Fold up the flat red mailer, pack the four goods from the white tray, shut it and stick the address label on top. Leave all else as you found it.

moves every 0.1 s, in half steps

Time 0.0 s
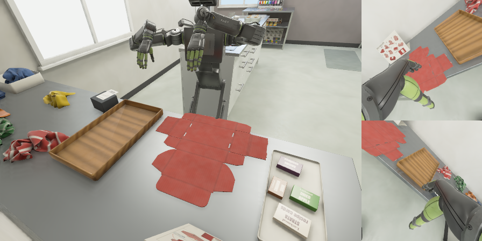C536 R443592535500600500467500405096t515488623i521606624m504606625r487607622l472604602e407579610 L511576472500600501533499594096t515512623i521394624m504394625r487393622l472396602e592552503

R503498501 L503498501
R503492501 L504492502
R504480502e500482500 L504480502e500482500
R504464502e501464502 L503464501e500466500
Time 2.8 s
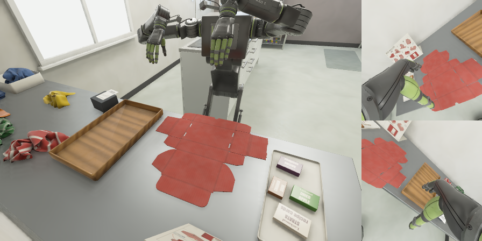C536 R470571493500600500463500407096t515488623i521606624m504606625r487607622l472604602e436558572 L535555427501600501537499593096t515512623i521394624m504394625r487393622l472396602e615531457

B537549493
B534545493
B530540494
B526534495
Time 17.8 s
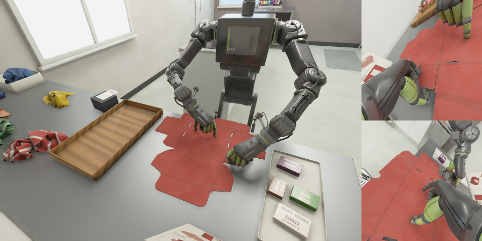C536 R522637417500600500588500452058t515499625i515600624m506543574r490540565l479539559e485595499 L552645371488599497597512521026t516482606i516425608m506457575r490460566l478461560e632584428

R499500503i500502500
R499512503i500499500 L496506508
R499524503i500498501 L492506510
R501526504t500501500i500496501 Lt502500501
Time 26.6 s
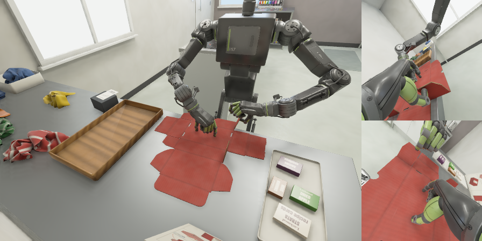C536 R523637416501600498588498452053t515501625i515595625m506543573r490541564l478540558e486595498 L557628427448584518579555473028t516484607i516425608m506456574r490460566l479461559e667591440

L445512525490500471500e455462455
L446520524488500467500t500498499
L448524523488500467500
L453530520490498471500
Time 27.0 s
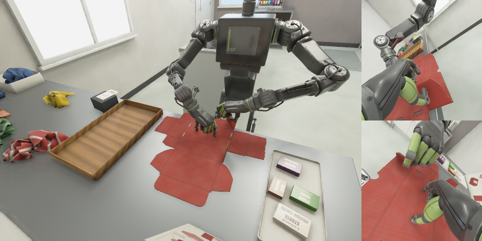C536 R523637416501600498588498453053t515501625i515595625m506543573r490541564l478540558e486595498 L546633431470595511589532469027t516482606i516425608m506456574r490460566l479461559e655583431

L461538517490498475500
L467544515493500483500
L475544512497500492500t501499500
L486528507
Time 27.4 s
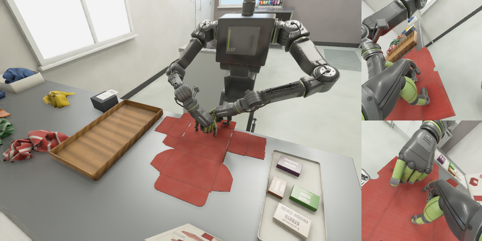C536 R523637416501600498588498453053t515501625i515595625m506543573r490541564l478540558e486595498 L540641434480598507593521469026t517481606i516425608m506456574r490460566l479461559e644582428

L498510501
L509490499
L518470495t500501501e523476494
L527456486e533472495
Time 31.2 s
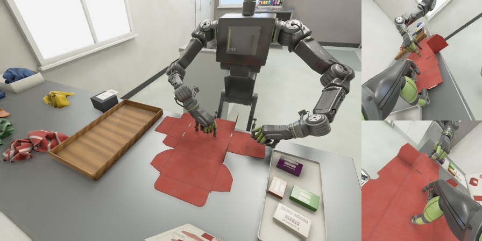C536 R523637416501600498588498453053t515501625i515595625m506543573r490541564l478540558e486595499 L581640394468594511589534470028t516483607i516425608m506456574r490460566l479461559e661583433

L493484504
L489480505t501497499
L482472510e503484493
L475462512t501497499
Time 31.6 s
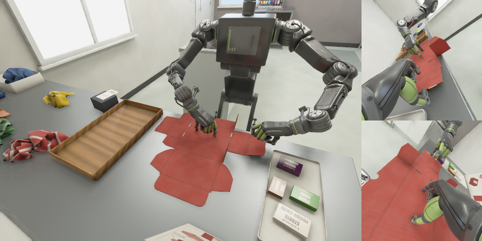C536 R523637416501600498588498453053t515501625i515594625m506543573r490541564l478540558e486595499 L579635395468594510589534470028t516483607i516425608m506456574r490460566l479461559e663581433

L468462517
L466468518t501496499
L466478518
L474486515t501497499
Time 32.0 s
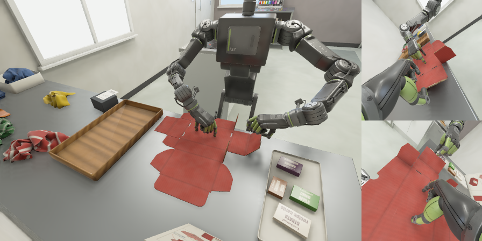C536 R523637416501600498588498453053t515501625i515595625m506543573r490541564l478540558e486595499 L574628397468594510589534470025t516481606i516425608m506456574r490460566l479461559e662578432

L509500499
L544514482
L551538475501500497500t500501501
L536560483498500494500t499502501e495512503
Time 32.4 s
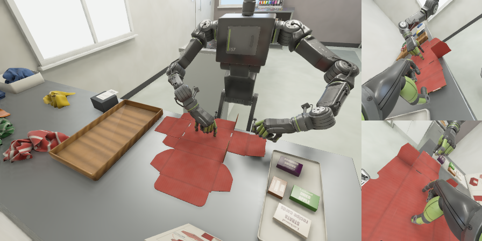C536 R523637416501600498588498452053t515501625i515595625m506543573r490541564l478540558e486595498 L582635394469594511589533470024t517480606i516425608m506456574r490460566l479461559e664579433

L516560492
L503546498
L487524506
L475506512
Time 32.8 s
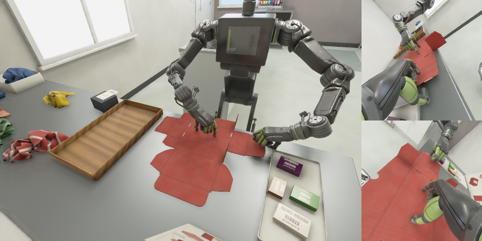C536 R523637416501600498588498453053t515501625i515595625m506543573r490541564l478540558e486595498 L582643394470595510590531470026t516481607i516425608m506456574r490460566l479461559e661582433

L464500517
L457494522
L460468520
L468440514e505472489
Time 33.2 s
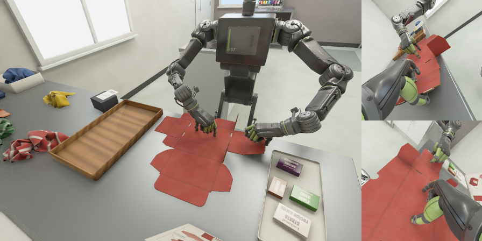C536 R523637416501600498588498453053t515501625i515595625m506543573r490541564l478540558e486595498 L574638397471595510590531469026t516482607i516425608m506456574r490460566l479461559e659582432

L470428513500500500500e505464487
L465432519
L459438521
L452442523
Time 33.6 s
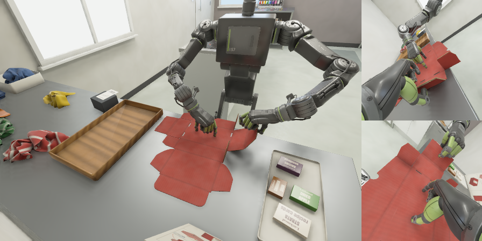C536 R523637416501600498588498453053t515501625i515595625m506543573r490541564l478540558e486595498 L566624401470595510590531469026t516482607i516425608m506456574r490460566l479461559e660576430

L445450525
L441458528
L436468531e465482485
L434476530
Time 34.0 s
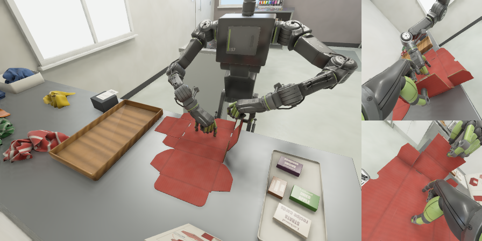C536 R523637416501600498588498453053t515501625i515595625m506543573r490541564l478540558e486595498 L553615407471595510590531469027t516483607i516425608m506456574r490459566l479461559e654572427

L430488533t501499499
L438500530
L492506503t501498499
R494522509 L550508478
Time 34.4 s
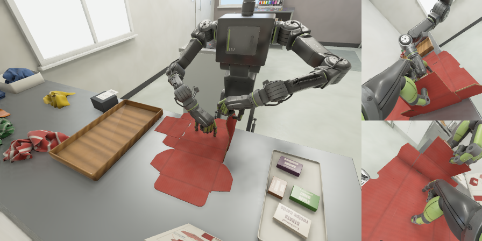C536 R522637416501600499588498453053t515502625i515596625m506543573r490541564l478540558e486595498 L546615409471595510590531469027t517482606i516425608m506456574r490460566l479461559e647571425

R492492506e490488500 L580512465e554502512
R488458503t500501500i500495501 L582512464e549500512
R476430497t500507500i500490501m500500499l501500499 L574500467m500501500e545498513
R462426497t501515500i501486501m500500497r500500497l501500498 L567484474t499500500e538490510
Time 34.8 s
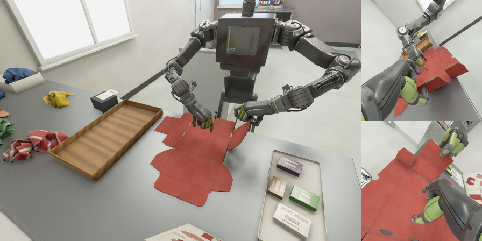C536 R518627415500600500588500452047t515504625i515589626m506543573r490541564l479539558e483591498 L563616401470595510590531469026t517481606i516425608m506457574r490460566l479461559e658571428

R447438497500504500500t500500499i500500499m500500501r500499502l500500501 L550458485
R436452495499506498500t500507500i500494500m500500501r500499501l500500501 L526442492499500498500t499503501i499497500
R434476492498510497500t500494499i500505496m500500503r500500503l500500503 L492460503497500492500
R437498489498516497500t500499495i500499492r500500501 L463486510495500486500t499505503i499495503
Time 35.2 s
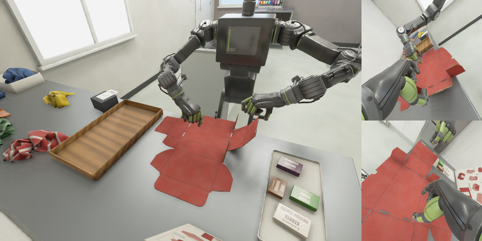C536 R505620414501600499585498447041t515508624i515585624m506543574r490540566l479539559e479585498 L566607400474596509591528469029t516483607i516422608m506457574r490460566l479461559e662567428

R442512489496520498500t500501496i500501498l500500501 L452498515494500485500t499504504i499497504
R444518489496522498500t500511499i500490501m500500498r500500498l500500498 L452498515495500486500t499504504i499496506
R448522492496524498500t500500497i500498494m500501500r500500501l500499500 L454498517495500486500t500504505i500497505
R453524491496524498500t500499494i500499492m500500501r500500501 L455498516494500485500t500504506i500495507
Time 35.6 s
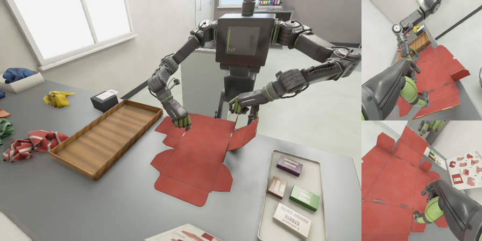C536 R493624410503600496574495433034t516512621i515579619m506544573r490540566l478539559e478585500 L556608403485599506593516468037t515489612i515417615m506457574r490460566l479461559e652564425

R452524489495524496500m500500501r500500501 L456498518494500485500t500505508i500496506e448476487
R449524489495524496500t499501492i500499493 L454498517494500487500t500502504i500497505
R450524490496524498500t500504492i501496492l501501500 L452502515494500487500t501505507i500496506
R453524491496524498500t501505492 L454508517494500487500i500497505
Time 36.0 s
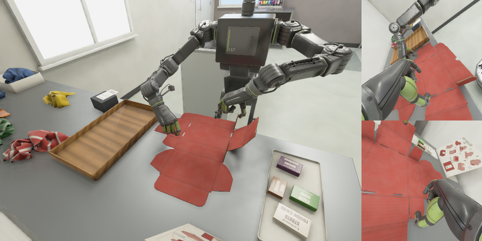C536 R481630407505600493560491421033t515513611i516579609m506544574r490540566l479539560e477587501 L545608406496600502594504467045t516494621i515411623m506457574r490460566l479461559e641559422

R460528491496520498500t501505495i501496497 L451524521496498491500t500504505i500498504
R468534492496516498500 L448542523498498494500t499500501i500501500
R482536495497510499500t500503500i500496500l500500499 L446562524t499500500e441524506
R493538497498506501500t501509498i501492498m500500497r500500497l500500498 L449574525t500499499i501501500
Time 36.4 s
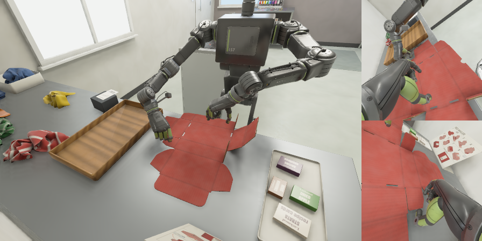C536 R475638405506599490551488415027t516517607i516575607m506544574r490540566l479539559e479589501 L533620411500600501595500468047t515495623i515411624m506457574r490460566l479461559e628561422

R500536500t500503499i500498500m501500500r500500499l500499500 L459576521t498500499i500500499
R504530502t500500499i500502500m500500501r500500501l500500501 L471576515
R504516502 L485568510
R505516504t499496501r500500501 L493560504t501501501i500498502
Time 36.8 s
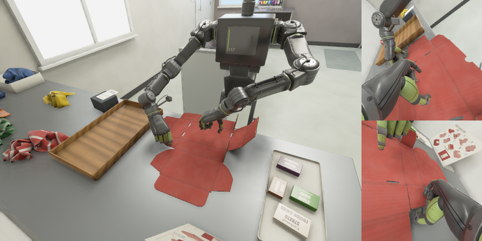C536 R474641405506599489550488415023t517522605i517575607m506543574r490540566l479539560e481590499 L528636414500600501595500468046t513495622i515411623m506457574r490460566l479461559e619571425

Rt499495502 L497548499t502502502
L499538498
Rt500495502 L502522499
Rt500495502 L507522500t502499501
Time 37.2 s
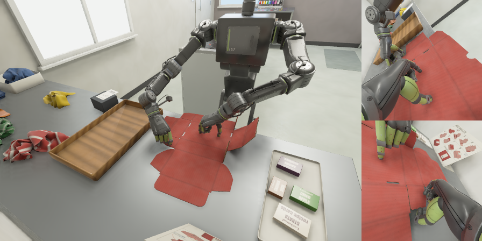C536 R475641405505599489551488415024t516521606i517575607m506544574r490540566l479539560e481589499 L527640414499600500595501468050t515498624i515410625m506457574r490460566l479461559e617575427

Li500499500
Rt501494502 Lt501498501
Lt500498500
R506516501 L507524500
R509514499t500494501 L507528500t499498500e499510503
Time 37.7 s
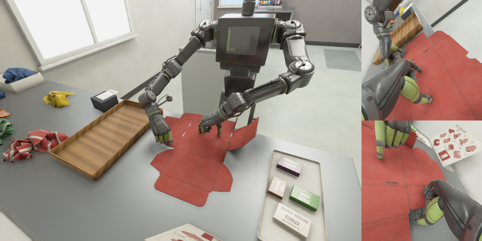C536 R475641404505599489551488415026t516519607i517575607m506544574r490540566l479539560e482589498 L527640413500600500595500468050t516498624i515410625m506457574r490460566l479461559e617575427

R512512497 Li499498500e501506502
R512510497 Lt499497501
R511510498t503498501
R509510499t504499500 Lt498496501
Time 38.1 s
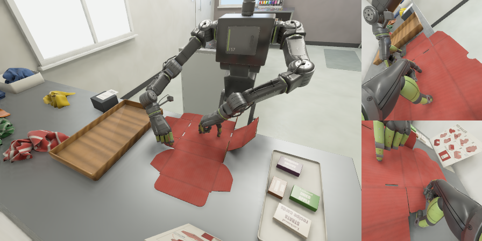C536 R476640403505599490551489415030t514515607i517575607m506544574r490540566l479539560e482589497 L526640414500600500595501468050t516499624i515411626m506457574r490460566l479461559e617574427

Rt505500500 Li499497500
Rt505501500 Lt498495500i499496500
Lt499497500i500498500
R509508499t505502500 L509520499t499494500i500504500m500500499r500500499l500500499
R511506498t505502499 L511514498t499489500i500509500m500500497r500500497l500500497
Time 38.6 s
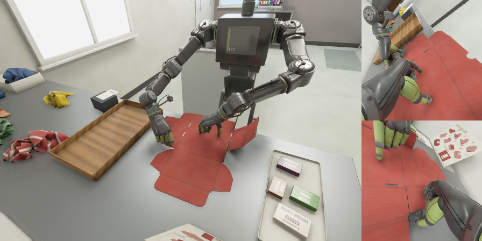C536 R476641403505599490551489415028t516516607i517575607m506544574r490540566l479539560e482589498 L527640413500600500595500468050t516498624i515410625m506457574r490460565l479461559e617574427

R523506492 L522512493t499491500i500508500l501500497
R537506487 L534512486t499493500i500506500m500500497r500500497
R543506485t503501500 L542512484t499498500i500502500m500500497r500500497l501499498
R540506485 L544512482t498505500i500499500l500499498
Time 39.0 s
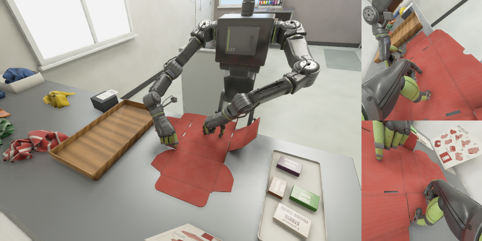C536 R482641400505599490551489415026t519518606i517575607m506544574r490540566l479539560e484590496 L532640411500600500595500468037t517487624i515414625m506457570r491460561l479460556e621574426

R540506485 L543512481i500498500m500499498r499499499l500499499
R539506486t500501500 L539514483t498509500i500498500m500499500r499499501l500500501
R524506493 L528520491m500500502
R512506499t499500500 L517526496i500499500r500500502l500501502
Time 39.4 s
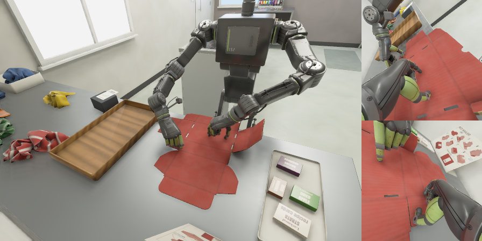C536 R487641398505599490551489415025t518519606i517575607m506544574r490540566l479539560e486590495 L537640408500600500595500468039t516487624i515412625m506456570r490459562l479460556e626574425

Rt499500500 L512528499i500499500m500500502
Rt499499501 Lt498509501m500500502r500500502
Rt499499501 Ll500500501
Lr500500501
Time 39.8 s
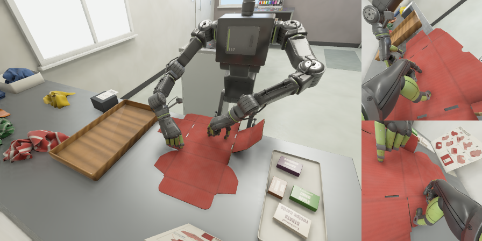C536 R487641398506599490551488415026t517519606i517575607m506544574r490540566l479539560e486590494 L537640408500600500595500468039t517488624i515412625m506457572r490459564l478461558e625574425

R504502499 L514524500m500500501
R503486498 L514500500i500498500
R498470501t499499501 L513472501t498508500i500502498r500500501l501500501e514480493
R477464513 L491454508t500499500i501509498m500500499r500500499l501500500
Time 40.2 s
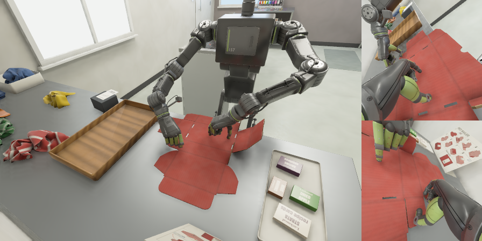C536 R486637398506599490551489415026t516518607i517575607m506544574r490540566l479539560e485590495 L537637407501600500595500468046t515495625i515413624m506457573r490459564l479461558e627572425

R457476529 L474452518499502503500t501490500i501513498m500500497r500500497l501499498
R461498529499502498500t500501499 L473482521t500502499i500497499m500500502r500500502l500500501
R475516520t500501499 L480508513t500504498r500500502
R491528508500500500500 L491530504t499506498r500500502
